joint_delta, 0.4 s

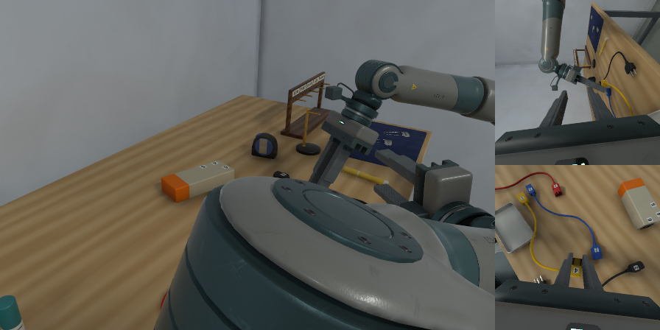R joints 62 83 -53 114 -83 74 -3, 542 -447 69, 34 31 -89, 55 -83 -8, 22. L joints 104 -6 -107 128 -3 -68 -151, 423 -320 196, 46 -88 -10, -15 3 -99, 50. Torso joints 547. Camera 474 272 478, 26 -85 -45, -95 -31 4

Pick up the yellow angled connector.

R629412514539478682794478 L496498498496493500501497
